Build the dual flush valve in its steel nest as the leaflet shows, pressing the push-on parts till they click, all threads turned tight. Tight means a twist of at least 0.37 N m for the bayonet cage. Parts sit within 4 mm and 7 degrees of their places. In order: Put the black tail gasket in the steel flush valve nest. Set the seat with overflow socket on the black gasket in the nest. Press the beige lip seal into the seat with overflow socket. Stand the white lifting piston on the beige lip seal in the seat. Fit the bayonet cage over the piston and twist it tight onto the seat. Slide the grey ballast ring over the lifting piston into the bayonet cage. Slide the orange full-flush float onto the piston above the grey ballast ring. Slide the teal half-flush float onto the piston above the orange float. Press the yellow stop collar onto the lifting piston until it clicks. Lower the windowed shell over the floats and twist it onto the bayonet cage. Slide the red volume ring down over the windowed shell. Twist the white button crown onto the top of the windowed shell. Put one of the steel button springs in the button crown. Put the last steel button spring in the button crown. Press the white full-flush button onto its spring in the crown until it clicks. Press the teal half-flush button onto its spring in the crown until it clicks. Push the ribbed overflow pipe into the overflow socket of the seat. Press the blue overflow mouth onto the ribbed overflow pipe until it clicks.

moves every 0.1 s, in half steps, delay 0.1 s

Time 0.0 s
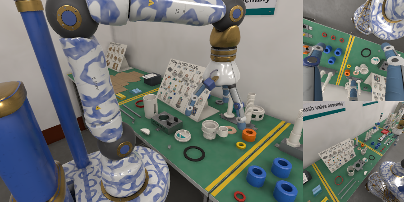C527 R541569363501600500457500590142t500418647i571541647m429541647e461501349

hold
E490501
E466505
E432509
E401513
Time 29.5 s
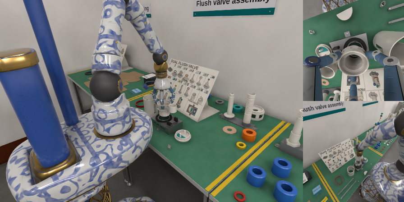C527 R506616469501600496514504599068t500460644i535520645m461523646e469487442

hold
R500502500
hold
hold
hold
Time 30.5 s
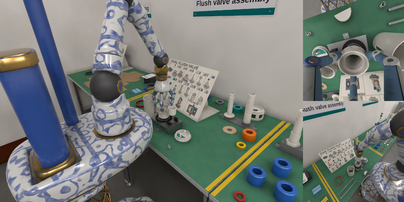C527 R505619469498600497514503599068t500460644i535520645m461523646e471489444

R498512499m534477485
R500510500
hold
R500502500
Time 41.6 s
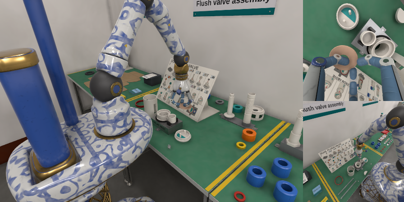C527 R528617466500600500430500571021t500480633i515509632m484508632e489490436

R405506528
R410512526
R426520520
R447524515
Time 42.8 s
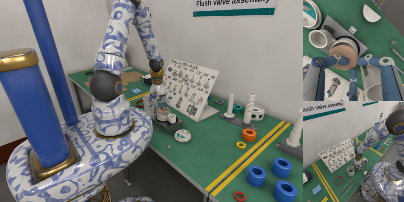C527 R501624474500600500429500570021t500480633i516508633m484508632e478491444

R505506498505500509500
R506510496505500509500
R504514497504500506500
R500516500
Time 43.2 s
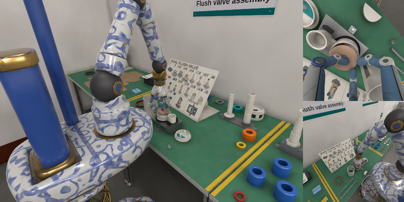C527 R502626473495600502429495570021t500480633i516508633m484508632e482491442

R502516501502500501500
R503514499
R501508498
R500506500
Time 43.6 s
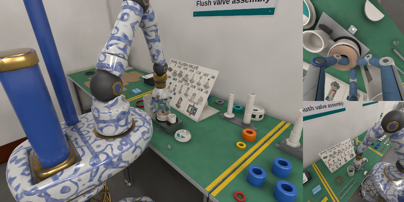C527 R502629473494600503429494570021t500480633i516508633m484508632e486494443

R500506500
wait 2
R500500500t500502499i499499499m501498499
R500498500t500500501i499500500m501500500
R500496500t500499500i501500500m499501500
R500494500t500498500i502501500m498501500
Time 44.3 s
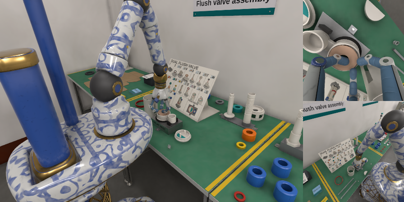C527 R502629473494600503429494570021t500480633i516508633m484508632e486494443

R500494500t500497500i503501500m497501500
R500492500
R500490500t500499500i503502500m498502500
R500490500
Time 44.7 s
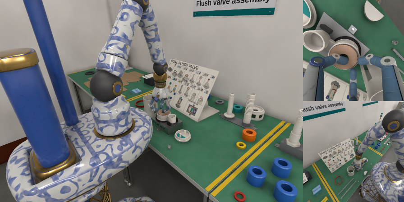C527 R502628473494600503429494570027t500477633i518509633m482509632e485493443

R500492500
Ri500501500
hold
hold
R505498494499500497500t500506500i496498500m504498500
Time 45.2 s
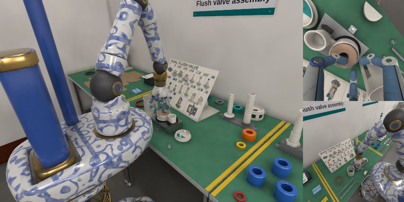C527 R502627473494600503429494570029t500477632i520511633m481511632e485492442

R510500489498500495500t500505500
R513502486496500494500t500505500i496497500m504498500
R514506484496500494500t500501499i497498498m503498498
R511512485496500494500t500510493i485492489m514492489
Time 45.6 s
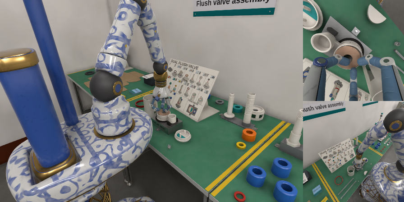C527 R504627471498600501429497570020t500482632i516509633m485509632e484492442

R507518490t500500499i497499499m502499499
R504518495t500508496i489494493m511494493
R504516497t500496504i506503506m494503506
R504514497i507503505m494503505
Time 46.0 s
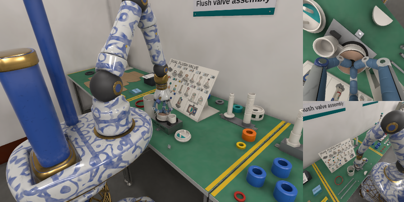C527 R506630469500600500429500570004t500488629i507504627m492505627e484494444

R504514497t500494505i507504505
R504518497t500493506i508505506m492504506
Rt500492506i508505506m491504507
R501516498t500491507i509505507m489504508
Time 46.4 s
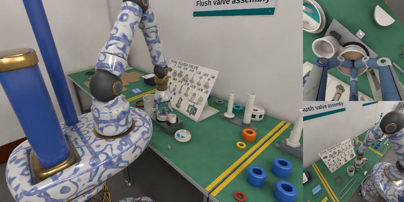C527 R506631469500600500429500570005t500488629i509505629m492506628e485494445

Ri509506507m488505509
Rt500490508i510506508m486505510
Rt500489507i511507508m485506510
Rt500488507i512507508m484506510
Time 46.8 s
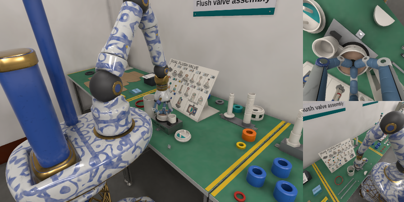C527 R506631469500600500429500570006t500488630i510506630m492506629e486495445

R502516496t500487507i513507508m482507510
Rt500487508i513508509m481508511
R502518496t500486508i513507509m480508511
R503520495i512507508m482509510
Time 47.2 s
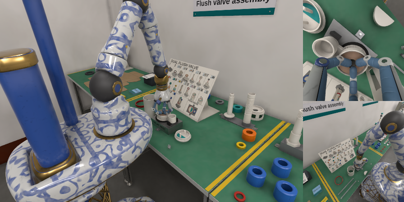C527 R506631469500600501428499570012t500486632i513507632m488506631e485494445

R501522494t500487507
hold
Ri512505506
Rt500490505m487506507
Rt500491505
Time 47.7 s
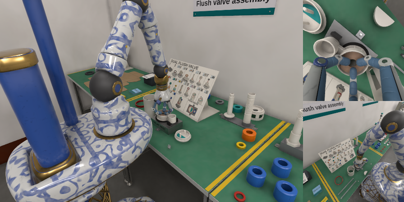C527 R506631469500600501429500570018t500483633i513509633m484509633e485494445

Rm488506507
R500522496t500488505i515506505m485508506
R500520496t500481504i521509504m480511505
R500514496t500474502i528513502m473515503
R500502496t500473501i528514501m473515502
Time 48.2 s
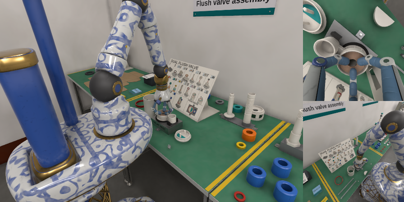C527 R506631469500600500428500570026t500480633i518510632m481510633e485494445

R501488494t500473501i525514502m475515502
R506462492t500477502i518511502
R514432498t500507500i486493496m512494497e470462460
R536406504500496500500t500528492i465481484m535481484
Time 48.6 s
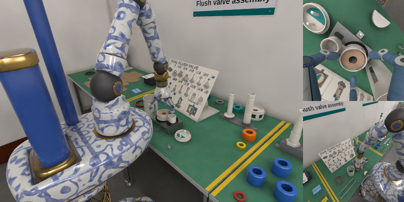C527 R507624468500600500429500570082t500453634i543523634m456524635e483491442

R558396508499492502500t500538483i456476472m544475471
R586404510499490502500t500504500i497499501m503499500
R604416509500490500500t500499501i501501505m500500504
R615428510500488500500t500485509i517511513m483511513
